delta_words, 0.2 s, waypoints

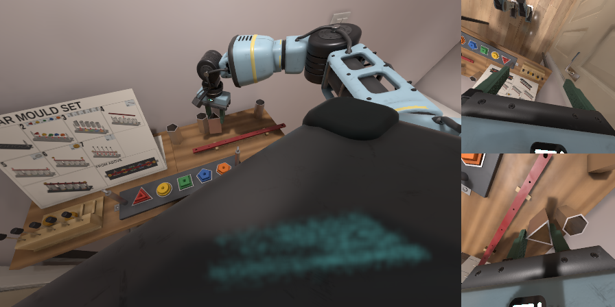R -60 446 486, 0 100 0, -94 0 34, 44. L -397 89 -57, 0 100 0, -81 0 -58, 110. Base. Head -36 55. Camera 548, 0 82 57, 100 0 0

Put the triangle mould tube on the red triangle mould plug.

R left 31 up 9 near 38 tipnear 1 cw 13 close 9 L down 1 B500500500 E501500
